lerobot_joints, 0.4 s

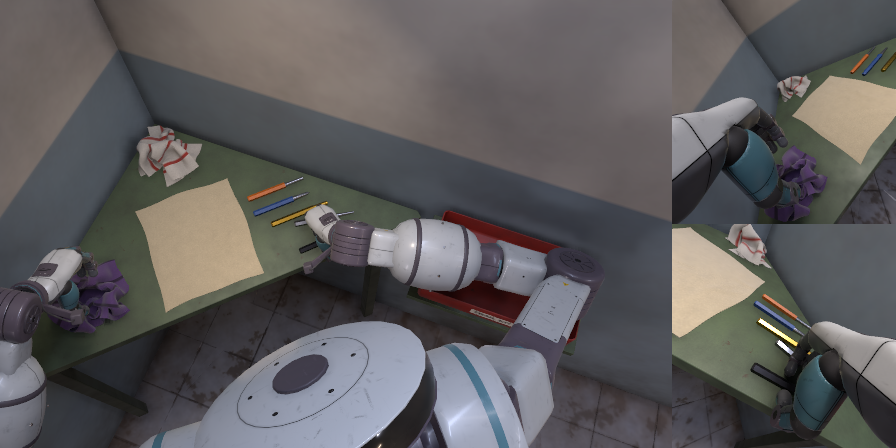R joints 62 50 -60 129 23 -80 61, 586 -125 3, 1 0 -100, 99 13 1, 13, tips 24 34 133, 26 81 135, 8 54 93. L joints 29 51 15 133 58 -92 14, 546 380 184, 0 0 -100, -97 24 0, 60, tips 21 -18 153, 30 -98 155, 6 -99 154. Torso joints 454. Base. Camera 38 1 1286, 41 -12 -90, -29 -96 0
{"right_j1.pos": 61.9, "right_j2.pos": 49.7, "right_j3.pos": -59.7, "right_j4.pos": 129.5, "right_j5.pos": 23.2, "right_j6.pos": -80.1, "right_j7.pos": 60.9, "right_grip.pos": 11, "right_thumb_x.pos": 24.4, "right_thumb_y.pos": 34.5, "right_thumb_z.pos": 133.5, "right_index_x.pos": 26.1, "right_index_y.pos": 81.3, "right_index_z.pos": 135.2, "right_middle_x.pos": 8.5, "right_middle_y.pos": 54.4, "right_middle_z.pos": 92.7, "left_j1.pos": 29.1, "left_j2.pos": 51.3, "left_j3.pos": 14.5, "left_j4.pos": 133.4, "left_j5.pos": 58.3, "left_j6.pos": -92.2, "left_j7.pos": 14.3, "left_grip.pos": 50, "left_thumb_x.pos": 21.5, "left_thumb_y.pos": -18.1, "left_thumb_z.pos": 153.2, "left_index_x.pos": 29.6, "left_index_y.pos": -98.0, "left_index_z.pos": 154.5, "left_middle_x.pos": 6.0, "left_middle_y.pos": -98.7, "left_middle_z.pos": 154.5, "t1.pos": 453.7, "forward.pos": 0.0, "left.pos": 0.0, "turn_left.pos": 0.0}

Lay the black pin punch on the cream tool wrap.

{"right_j1.pos": 61.5, "right_j2.pos": 49.6, "right_j3.pos": -59.9, "right_j4.pos": 129.2, "right_j5.pos": 22.8, "right_j6.pos": -79.7, "right_j7.pos": 60.9, "right_grip.pos": 11, "right_thumb_x.pos": 24.5, "right_thumb_y.pos": 35.2, "right_thumb_z.pos": 132.7, "right_index_x.pos": 26.0, "right_index_y.pos": 81.4, "right_index_z.pos": 135.2, "right_middle_x.pos": 8.5, "right_middle_y.pos": 54.5, "right_middle_z.pos": 92.7, "left_j1.pos": 29.1, "left_j2.pos": 51.3, "left_j3.pos": 14.5, "left_j4.pos": 133.4, "left_j5.pos": 58.2, "left_j6.pos": -92.2, "left_j7.pos": 14.3, "left_grip.pos": 50, "left_thumb_x.pos": 21.3, "left_thumb_y.pos": -18.8, "left_thumb_z.pos": 153.2, "left_index_x.pos": 29.6, "left_index_y.pos": -98.0, "left_index_z.pos": 154.5, "left_middle_x.pos": 6.0, "left_middle_y.pos": -98.9, "left_middle_z.pos": 154.4, "t1.pos": 453.7, "forward.pos": 0.0, "left.pos": -0.2, "turn_left.pos": 0.0}
